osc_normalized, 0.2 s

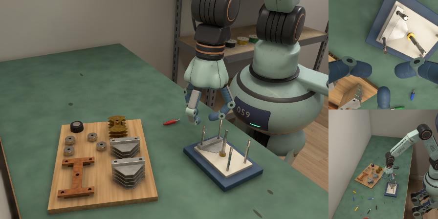R 422 88 120, 8 4 -100, 23 97 6, 33, tips 0 -25 133, 21 13 132, -20 12 132. Base. Camera 890 457 497, -59 -62 -52, -74 67 3

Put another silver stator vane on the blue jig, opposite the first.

[0.354, -0.076, -0.008, 0.006, 0.038, -0.164, 0.54, 0.000, 0.000, 0.000, 0.000, 0.000, 0.000, 0.000, 0.000, 0.000, 0.000, 0.000, 0.000]
